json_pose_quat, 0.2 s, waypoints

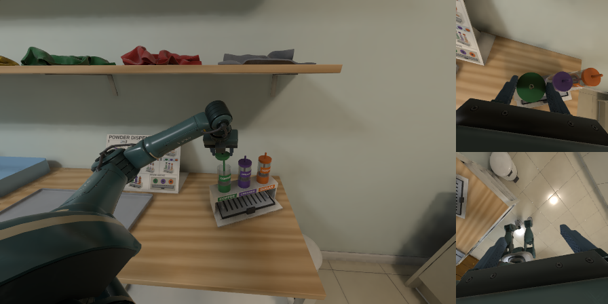R 404 -255 497, 0 0 -100, 0 -100 0, 110. L 529 365 287, 48 31 -82, 54 -84 0, 56. Base. Head 34 27. Camera 105 51 554, 74 50 -45, 56 -83 0
{"right": {"position": [0.404, -0.255, 0.497], "rotation": [0.000, -1.000, 0.000, 0.000], "gripper": 0.110}, "left": {"position": [0.529, 0.365, 0.287], "rotation": [0.083, -0.916, -0.267, -0.288], "gripper": 0.056}, "base": [0.000, 0.000, 0.000], "head": [0.597, 0.466]}

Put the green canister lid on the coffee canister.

{"left": {"position": [0.536, 0.363, 0.281], "rotation": [0.083, -0.916, -0.266, -0.290], "gripper": 0.048}}
